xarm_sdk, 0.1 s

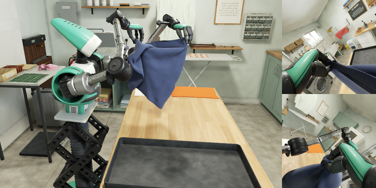R 349 112 658, 25 27 -93, 62 69 37, 2, tips 15 34 124, 21 50 125, 1 52 127, -13 48 122, -28 49 109. L 639 106 657, 31 -39 -87, -53 69 -50, 0, tips 17 -45 122, 22 -57 127, 4 -53 126, -13 -47 122, -28 -49 109. Base. Camera 487 -1319 879, -8 93 -37, 100 8 0
right.set_servo_cartesian([348.8, 111.7, 658.4, 158.4, 0.4, 137.7])
right.set_gripper_position(17)
right.move_thumb(15.0, 33.7, 124.2)
right.move_index(21.4, 49.5, 125.4)
right.move_middle(1.0, 51.7, 126.9)
right.move_ring(-12.6, 47.9, 121.8)
right.move_little(-28.0, 48.8, 108.7)
left.set_servo_cartesian([639.3, 106.2, 656.7, -150.1, 0.2, -142.3])
left.set_gripper_position(0)
left.move_thumb(16.8, -45.2, 122.0)
left.move_index(21.9, -57.3, 127.2)
left.move_middle(4.0, -53.0, 125.9)
left.move_ring(-12.7, -47.3, 121.7)
left.move_little(-28.0, -49.3, 109.5)
base.move(0.0, 0.0, 0.0)

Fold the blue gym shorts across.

right.set_servo_cartesian([348.0, 110.7, 659.2, 158.4, 0.4, 137.7])
right.set_gripper_position(0)
right.move_thumb(18.7, 68.1, 108.4)
right.move_index(18.9, 29.8, 116.0)
right.move_middle(4.8, 39.5, 120.2)
right.move_ring(-12.6, 47.2, 121.3)
right.move_little(-27.7, 49.6, 109.6)
left.set_servo_cartesian([639.0, 105.2, 657.2, -150.1, 0.2, -142.3])
left.move_thumb(18.6, -69.1, 109.6)
left.move_index(19.4, -33.8, 116.9)
left.move_middle(4.7, -44.0, 121.2)
left.move_little(-27.9, -49.3, 109.5)
base.move(-1.0, 50.9, 0.0)
